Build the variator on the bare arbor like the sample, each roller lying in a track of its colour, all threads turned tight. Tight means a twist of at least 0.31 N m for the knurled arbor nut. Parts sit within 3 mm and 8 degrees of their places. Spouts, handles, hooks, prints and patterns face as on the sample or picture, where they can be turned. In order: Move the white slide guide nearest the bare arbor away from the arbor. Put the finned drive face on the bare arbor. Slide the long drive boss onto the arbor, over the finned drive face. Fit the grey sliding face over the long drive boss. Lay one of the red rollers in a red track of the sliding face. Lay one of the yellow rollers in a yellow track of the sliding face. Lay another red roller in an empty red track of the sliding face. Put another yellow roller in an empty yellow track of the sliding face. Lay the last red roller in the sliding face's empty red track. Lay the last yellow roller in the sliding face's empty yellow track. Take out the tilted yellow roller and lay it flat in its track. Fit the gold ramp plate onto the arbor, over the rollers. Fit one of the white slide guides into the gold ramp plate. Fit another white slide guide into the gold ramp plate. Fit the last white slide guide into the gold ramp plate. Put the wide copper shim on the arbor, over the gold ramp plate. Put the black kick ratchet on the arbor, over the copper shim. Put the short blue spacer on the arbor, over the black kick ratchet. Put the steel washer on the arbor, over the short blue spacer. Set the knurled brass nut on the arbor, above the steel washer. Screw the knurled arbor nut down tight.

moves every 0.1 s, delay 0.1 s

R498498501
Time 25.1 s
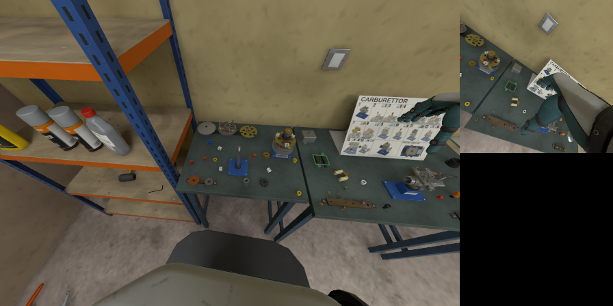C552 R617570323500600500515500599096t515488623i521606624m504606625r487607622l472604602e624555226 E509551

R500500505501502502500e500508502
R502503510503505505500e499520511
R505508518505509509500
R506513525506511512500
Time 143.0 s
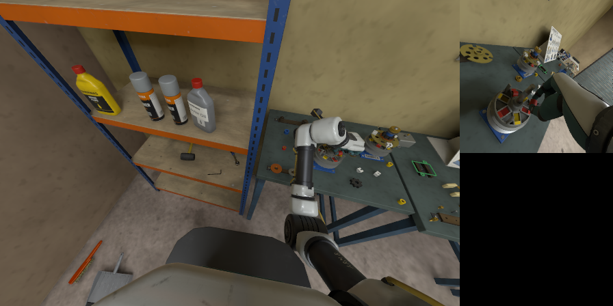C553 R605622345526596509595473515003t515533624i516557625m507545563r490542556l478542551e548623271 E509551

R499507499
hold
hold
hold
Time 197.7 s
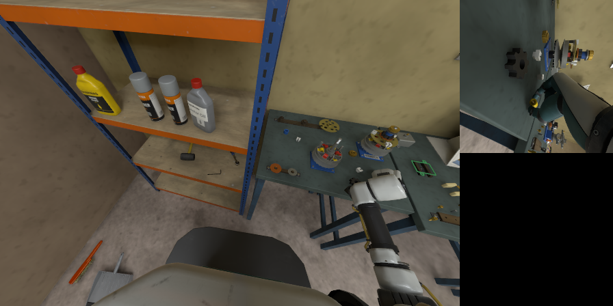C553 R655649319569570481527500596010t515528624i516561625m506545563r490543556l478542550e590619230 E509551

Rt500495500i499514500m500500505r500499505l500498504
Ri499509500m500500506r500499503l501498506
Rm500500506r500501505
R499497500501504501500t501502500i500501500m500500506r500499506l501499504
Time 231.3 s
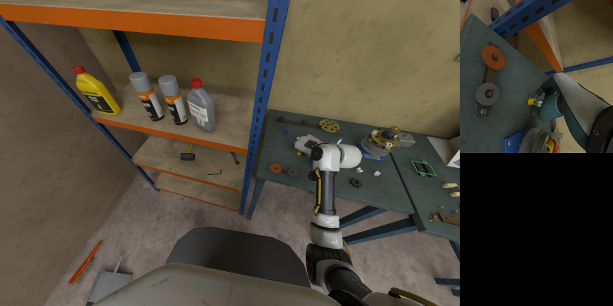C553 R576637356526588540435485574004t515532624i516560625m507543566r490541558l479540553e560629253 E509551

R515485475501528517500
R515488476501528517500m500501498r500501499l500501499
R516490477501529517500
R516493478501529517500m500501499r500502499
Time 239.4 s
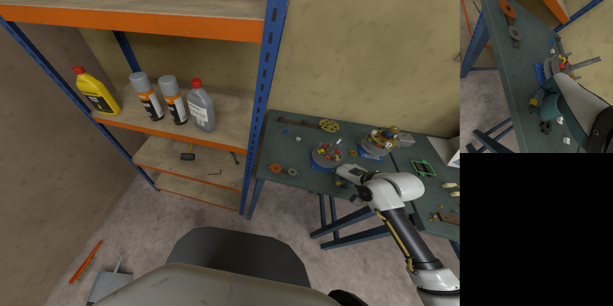C553 R609648324524597510461500592005t515532625i515561626m506544574r490540566l479539559e603607219 E509551

Rt500501499i500497499
Rt501505498i501494498m500500499r500500499
Rt501510496i502490496m500500497r500500497l500500497
Rt501513496i502489496l501500497
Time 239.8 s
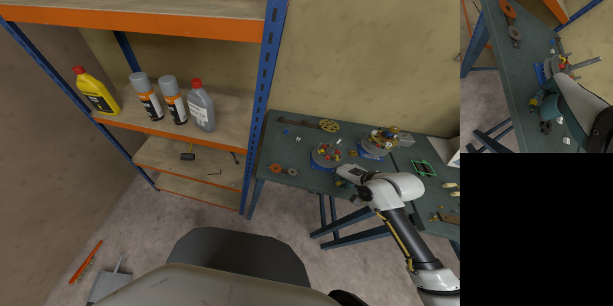C553 R609648324524597510461500592003t515533624i516558626m506544574r490540566l479539559e603607219 E509551

R499496500m500500497r500500497
R499490500i501489496m500500497r500500497l501501498
R501480503499500501500m500500497l501500498
R505471508498499502500m500500497r500500497l500500498
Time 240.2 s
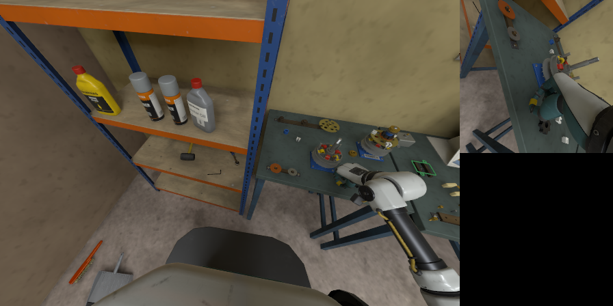C553 R609646324524597510461500592002t515534624i516558625m506544570r490540562l479540556e604606219 E509551

R512464516497498504500m500500497r500500497l500500498
R520461525495496506500
R523460534495493510500m500500497r500501497l500501498
R519462540497488514500
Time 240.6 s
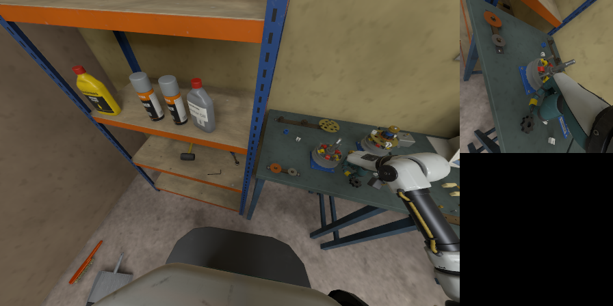C553 R615633331518598506458502591002t515534624i516558625m506544567r490540559l479540553e608600227 E509551

R512465543500484516500
R500468545503480516500m500501498r499501499l500501499
R489471545506478515500
R479481541507476515500
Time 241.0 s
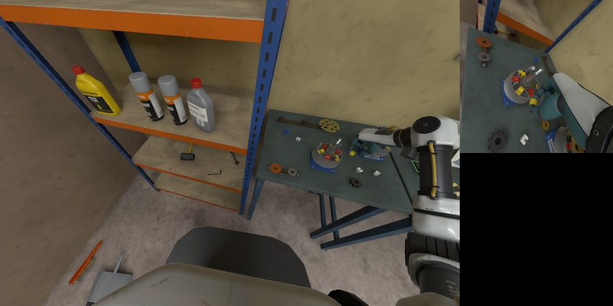C553 R618621347496600507440492579002t515534624i516558625m506545564r490541557l478541552e604599254 E509551

R475494533507477514500m500500499r500502499l500501499
R478509520505483510500
R485519510504490505500
R494521502502495502500
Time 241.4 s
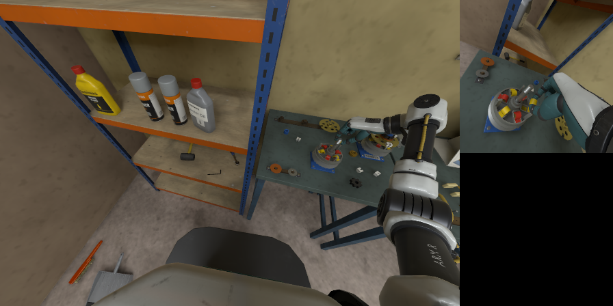C553 R609621358477597511424475560003t515534624i516558625m506545563r490543556l478542551e596591276 E509551

R498518500
R499509499
R499503499
hold
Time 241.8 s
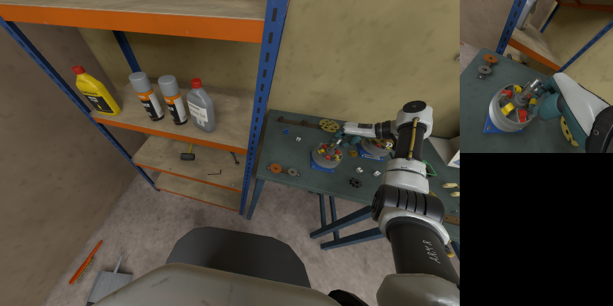C553 R608627359475596511422473557002t516534624i516558625m507545563r490543556l478542551e594591279 E509551

hold
hold
hold
R500501498
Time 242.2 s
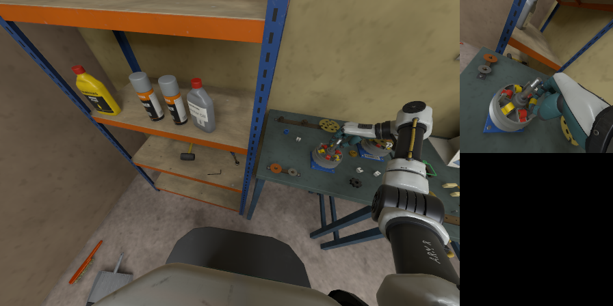C553 R608627359476596511422474557002t516535624i516558626m507545563r490543556l478542551e594591279 E509551

R502503498
R502504497500499500500
R501501498t500509498i502490497
R500500498500500499500t499507498i501491497
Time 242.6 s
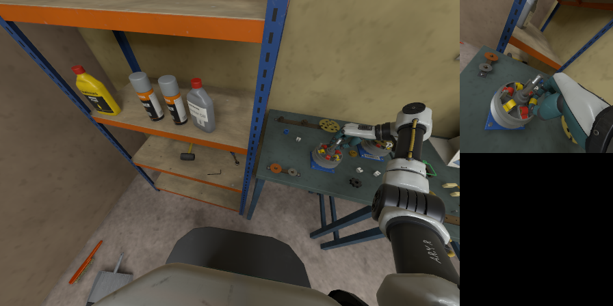C553 R609629359476596511422474557002t516535624i516558626m507545563r490543556l478542551e594591279 E509551

R500499498498500497500t499509498i502490497
R499499499494500492500t499510497i502488496
R497500501490500487500
R495501502489500484500
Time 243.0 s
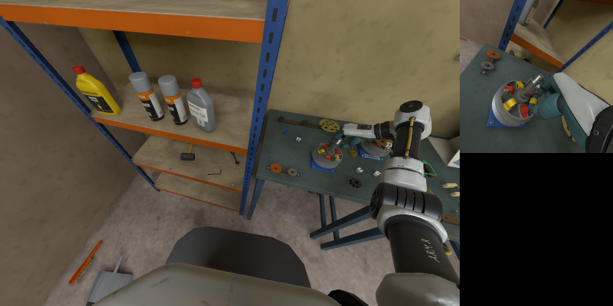C553 R610629359481598507421481558002t517535624i516559626m507545563r490543556l478542551e593591280 E509551

R495502501490500485500
R497502500493500490500
hold
R500500499
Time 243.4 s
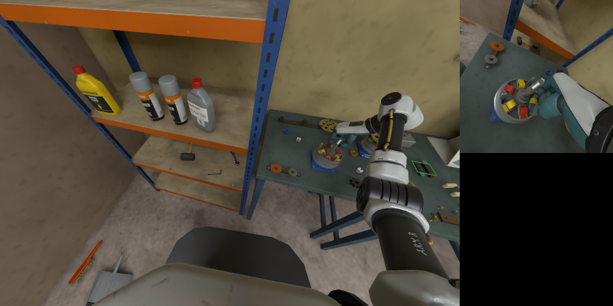C553 R609630359497600496419500559002t517535624i516559626m507545563r490543556l478542551e588591284 E509551

hold
hold
R501499498500502500500
R501499498500505500500
R503499496500510500500
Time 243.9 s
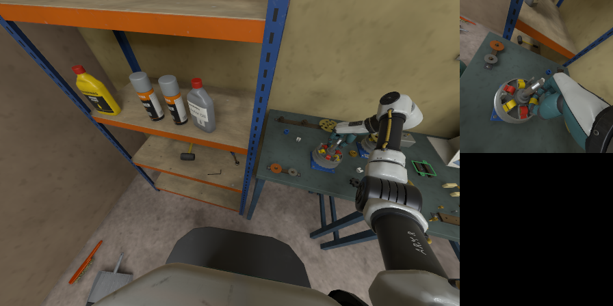C553 R609630359498600496420500560002t517535624i516559626m507545563r490543556l478542551e588592285 E509551

R503499495499513500500
R503499495499513500500
R502499497500510500500
hold
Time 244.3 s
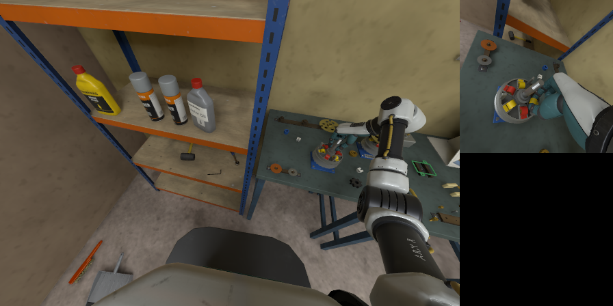C553 R610630358497600496429501570002t516535624i516559626m507545563r490543556l478542551e589596280 E509551

R501499498
hold
hold
R501499498499500500500t499505499i501493498
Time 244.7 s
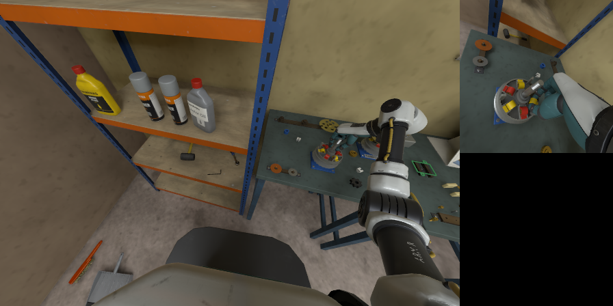C553 R610630358497600497432500574002t516535624i516559626m507545563r490543556l478542551e590598278 E509551

R501499498498500501500t500499500i500499500
Rt500498500i500502500
R500498499t500495500i500504500
R500491499t499495500
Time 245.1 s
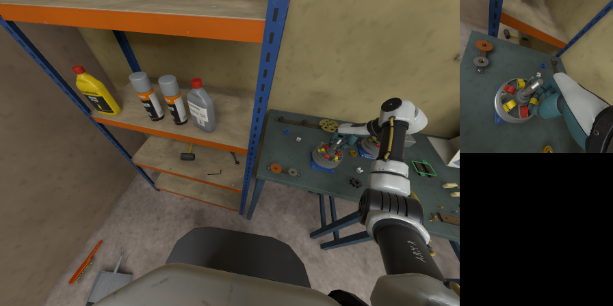C553 R610630358496600495432501574004t517534624i516562626m507545563r490543556l478542551e589597279 E509551

R499483499
R498478499
R498479499t499499500
R499486499
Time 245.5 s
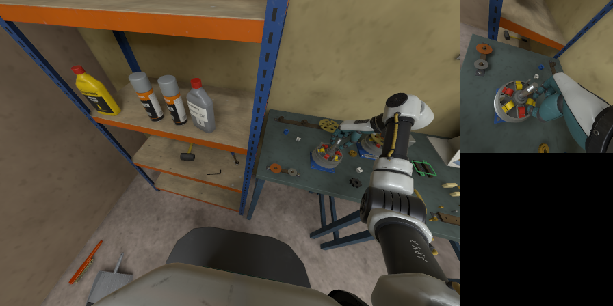C553 R610625358496600495432501574010t517530624i516564626m507545563r490543556l478542551e590596279 E509551

Rt499500500i499501499m500499504r500498504l500498503
Ri499500499r500499503l500499503
Rm500499508r500498507l501497504
Rt499500500m500500505r500500504l501499505
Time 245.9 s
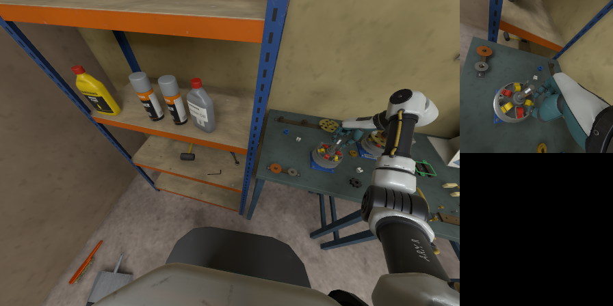C553 R610622358496600495432501574010t516529624i515565625m507544566r490542559l478541553e590594280 E509551

Rm500500503r500500504l500500503
Rm500500502r500500502l500500503
R498498498m500500502r500500502
hold
Rm500500502r500499501l501500501
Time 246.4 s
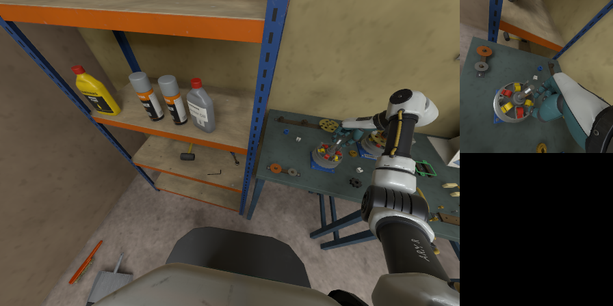C553 R610622358496600495432501574010t515529624i515565625m507543571r490541564l478539558e590594280 E509551

Rm500500502r500499501l501500501
hold
Rr500500501l500500501
R500495500500502500500r500500501
R502490501499506501500
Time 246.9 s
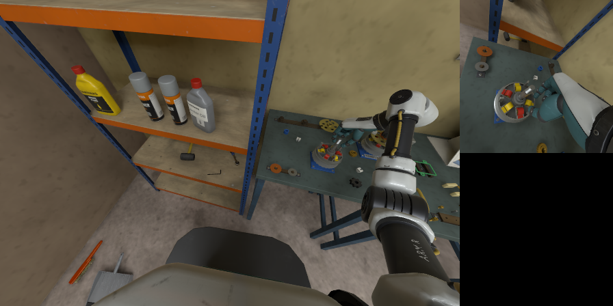C553 R610622357496600495432501574010t515529624i515565625m507543574r490541566l479539559e590595279 E509551

R506488503498513503500
R511490506498521505500
R515496508498527507500
R517501509498529507500
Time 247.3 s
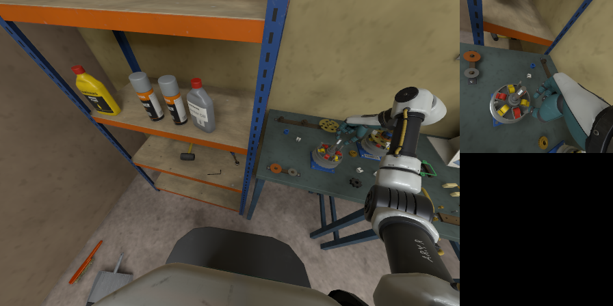C553 R613619359490599494448500585010t515529624i515565625m507543574r490540566l479539560e591593279 E509551

R517507509499530507500
R516512508499530507500
R514518506500529507500
R512522504500528507500
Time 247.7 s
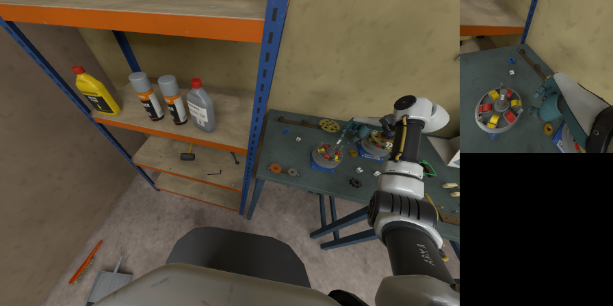C553 R619623363478598498484498599010t515529624i515565625m507543574r490540566l479539560e593595277 E509551

R510523502500523506500
R509518502500516504500
R506511501501509501500
R502504501501504500500
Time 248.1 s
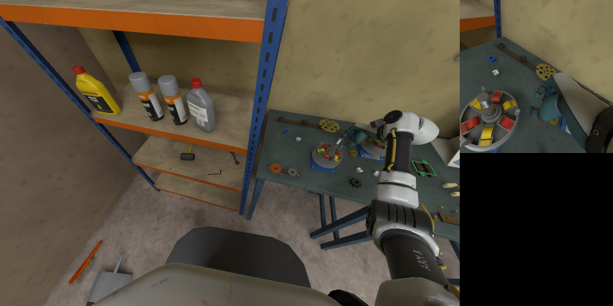C553 R624631365471596505512498599010t515529624i515565625m507543574r490540566l479539560e592600273 E509551

hold
hold
hold
B500499501
B504493506
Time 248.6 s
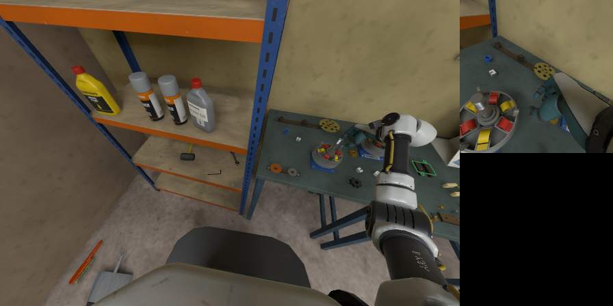C553 R624632365472596506514498599010t515529624i515565625m507543574r490540566l479539560e592600272 E509551

B511481516
R501500500 B520467527
B527457536
B531451541
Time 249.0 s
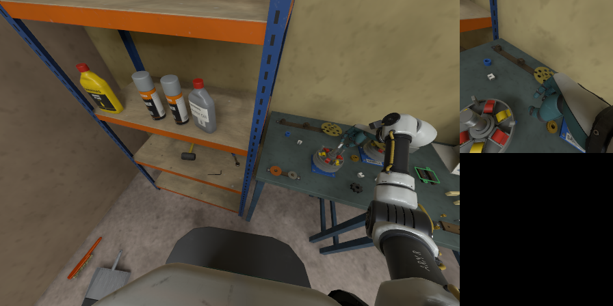C553 R626631366472596507514497599010t515529624i515565625m507543574r490540566l479539560e595600274 E509551

B532449543
B529452541
B524460534
B517471524
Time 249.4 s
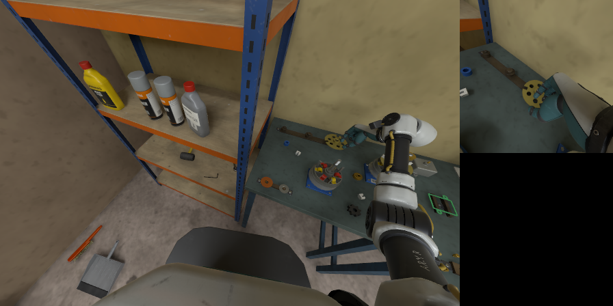C553 R624633365471596506514498599010t515529624i515565625m507543574r490540566l479539560e591600272 E509551

B509486512
hold
hold
hold
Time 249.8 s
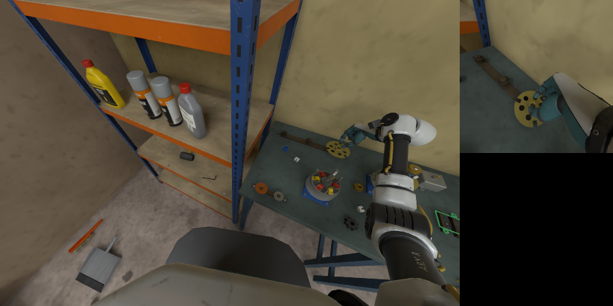C553 R622632364472596506514498599010t515529624i515565625m507543574r490540566l479539560e590601271 E509551

hold
hold
hold
hold
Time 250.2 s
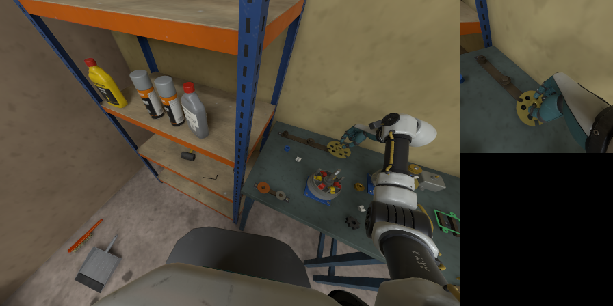C553 R624632365472596506514498599010t515529624i515565625m507543574r490540566l479539560e593600272 E509551

hold
hold
hold
hold
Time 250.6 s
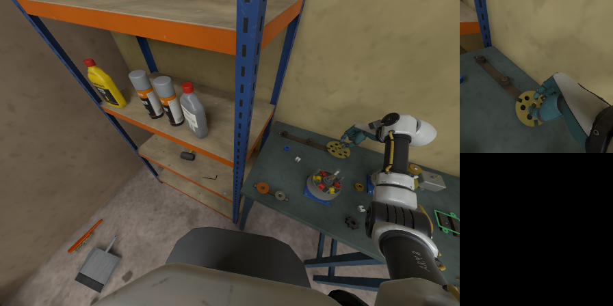C553 R624632365472596506514498599010t515529624i515565625m507543574r490540566l479539560e592600272 E509551

Ri500501500
Rt500494501i499508502
Rt500480502i499522502
Rt500467500i500532500
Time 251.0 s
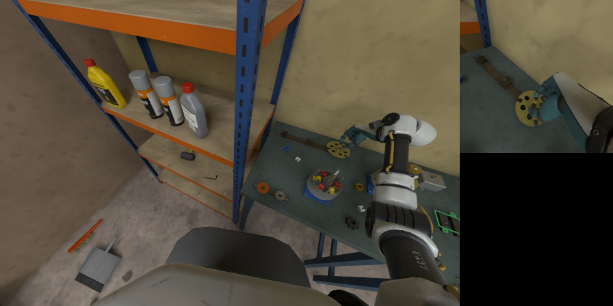C553 R624632365472596506514498599015t515526625i515569627m507543574r490540566l479539560e592600272 E509551

Rt500466498i501532497
Rt500476496
Rt500488497
hold
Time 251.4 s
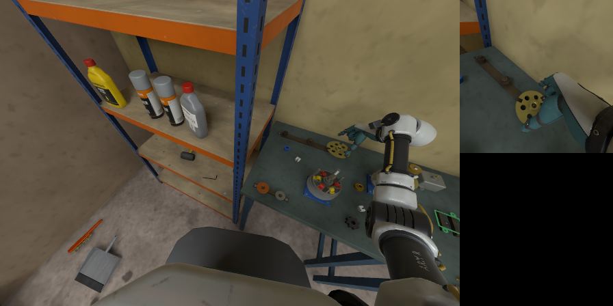C553 R624632365472596506514498599069t515489623i515603625m507543574r490540566l479539560e592600272 E509551

Rt500499500
R500497499500501500500t500512502i500492501
R504495500500504501500t500517500i499488501
R509497501500509502500i499489500
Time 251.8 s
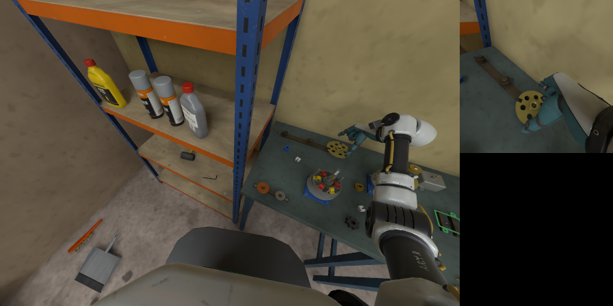C553 R624632365471596506515498599062t515494624i515598626m507543574r490540566l479539560e592600272 E509551

R512509502499514504500t500510494i500495499
R511521502499516504500t500510488i500493490
R504525502499512503500t501510485i501489484
R498519502500507501500t501510487i501490483
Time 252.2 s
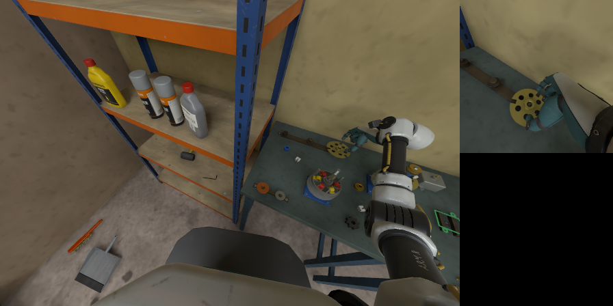C553 R629637366468594511531500595038t515511616i515585621m507543574r490540566l479539560e592600273 E509551

R496509501t500505493i501492490
Rt500503498i500497497
R499499498500500500500i500501500
Rt501506499i501497499m500500499r500500499l500500499
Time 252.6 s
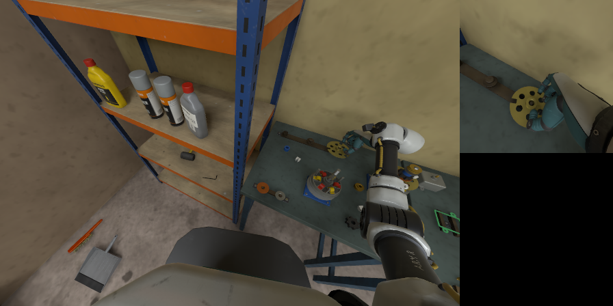C553 R628641367468594512535500594026t516518607i516576608m507543574r490540566l479539560e590602272 E509551

R499498499t500501499i500498499m499500500r500499500l501500500
R497502500t500504499i501494498m500500499r500500498l500500499
R495508500t500497500i500500501r500500499
R493513500i500501501m500500501r500500501l500500501
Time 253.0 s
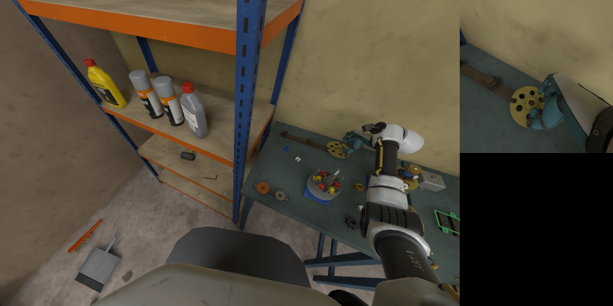C553 R628642367468594512535500594021t516522606i517572607m506543573r490540565l479539559e590602273 E509551

R493513501t500498501r500500501l500500501
R494509500
R497504500
hold
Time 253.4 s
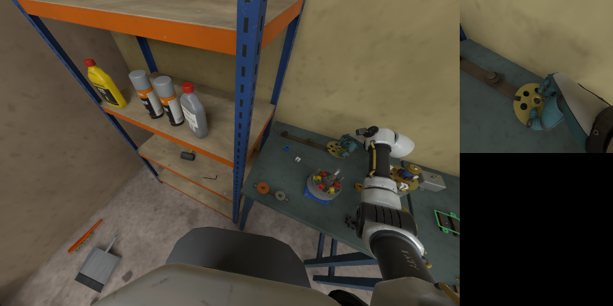C553 R626647367468594512535500594024t516519607i517574608m506543574r490540566l478539560e588604273 E509551

hold
Rt500502500i500498500
Rt500504500i500495500
hold
Ri500495500
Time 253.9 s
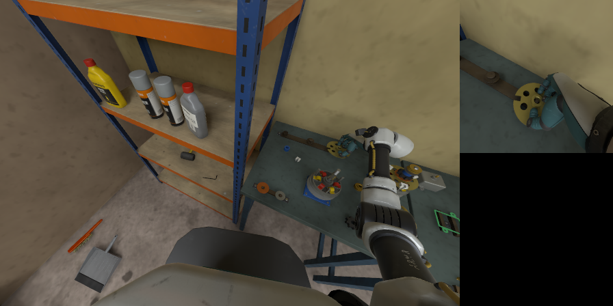C553 R626647368468594512535500594021t517521607i517571608m506543574r490540566l478539560e588604273 E509551

Rt501503500i501495500
Ri501495500
Rt501503500i501495500
Rt500503500i500501500
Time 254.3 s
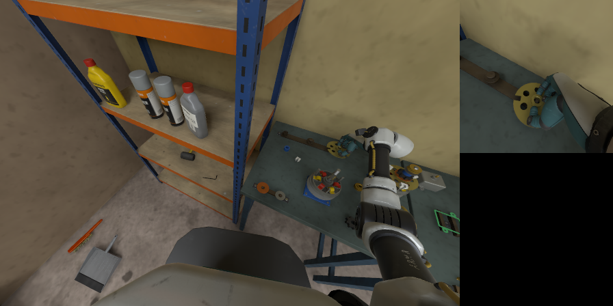C553 R626647368468594512535500594015t518525606i518566608m506543574r490540566l478539560e588604273 E509551

Rt500501500i500499500
Rt499501499i500497499m500500499l500500499
Rt500503498i501493497m500500497r500500497l501500497
Rt500506498i501492497
Rt500505498i501494497m500500497r500500497
Rt500504499i501495498m500500497r500500497l501500497
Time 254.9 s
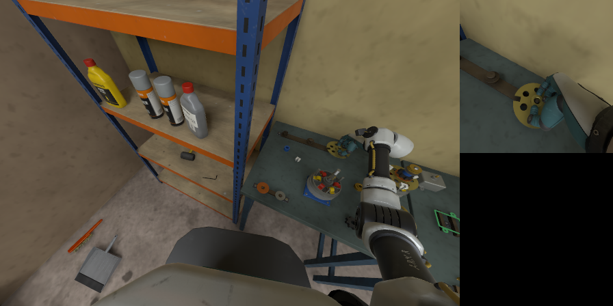C553 R626647368468594512535500594012t518527606i518565608m506543571r490540563l479539557e588604273 E509551

Rt500502499i501496499m500500497
Rm500500497r500500497
Rm500500497r500501498l500501498
Rm500501498
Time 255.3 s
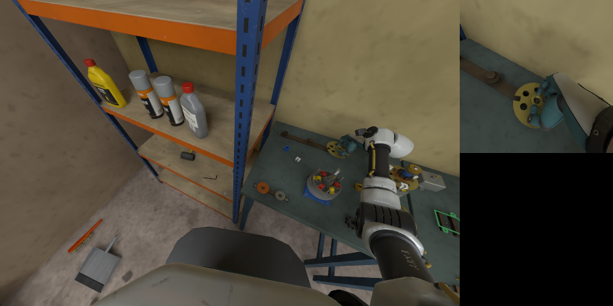C553 R626647368468594512535500594012t518527606i518565608m506544568r490540560l479539555e588604273 E509551

R499497499
R499495499
R499493499
R499491499
R499491499
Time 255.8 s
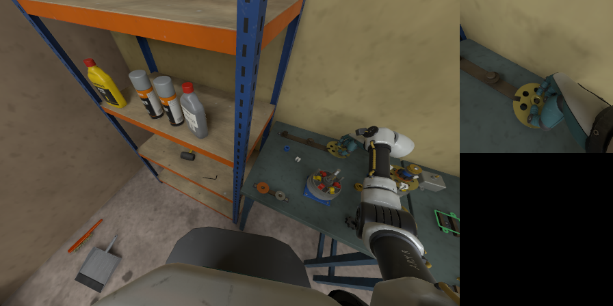C553 R626646368468594512535500594013t518527606i518565608m506544566r491541559l479540553e588604273 E509551

hold
Ri500495498r499501499
Rt500502499i501494498m500500499l500501500
Rt500503498i501493497m500500498r499501498l500501499
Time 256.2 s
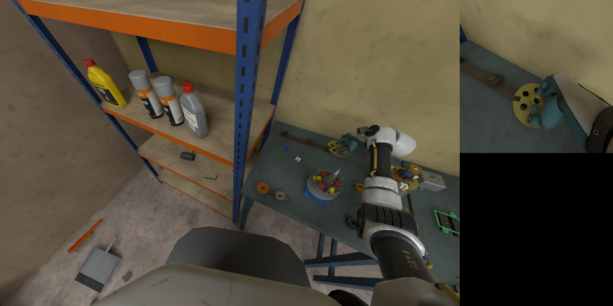C553 R626645368468594512535500594013t518527607i518565608m506544566r490541559l479540553e588604273 E509551

Rt500504498r500501498
R499494499t500505497i501492496m500500498l500500498
R499491499i501491496r500501498
R499488499
